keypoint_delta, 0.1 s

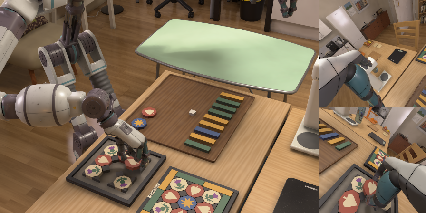R -107 1074 1144, 0 100 0, 89 0 -45, 34, tips 21 20 153, 21 94 155, 9 55 79. L 370 636 1437, 0 100 0, -65 0 76, 119, tips 22 14 152, 30 -130 154, 6 -130 154. Camera 1135, -1 59 80, 100 1 0

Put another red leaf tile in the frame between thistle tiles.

R495506482514500494486500506t500510499i501491499m500500500 L500500500
